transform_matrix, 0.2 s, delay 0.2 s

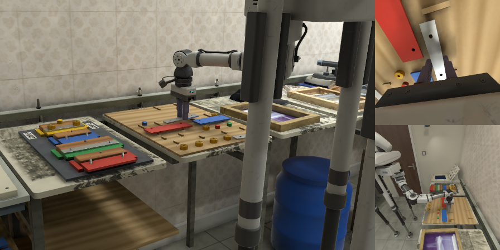R 824 -153 37, 1 -1 -100, 100 -1 1, 29. Base. Camera -467 753 478, 78 -56 -29, -58 -82 3
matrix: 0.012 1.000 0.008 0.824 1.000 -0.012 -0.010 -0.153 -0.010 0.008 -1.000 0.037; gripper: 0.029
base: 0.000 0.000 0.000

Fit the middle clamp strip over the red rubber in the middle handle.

matrix: 0.013 1.000 0.009 0.802 1.000 -0.013 -0.005 -0.117 -0.005 0.009 -1.000 0.089; gripper: 0.000
